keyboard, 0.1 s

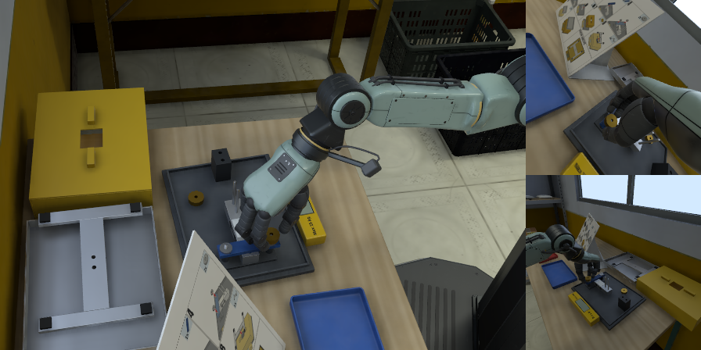R 85 876 665, 0 100 0, -82 0 -57, 31, tips 19 31 149, 31 81 150, 8 81 149, -13 48 80. Base. Camera 951, 6 74 67, 100 -8 0

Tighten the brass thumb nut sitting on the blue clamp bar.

> s1 q7
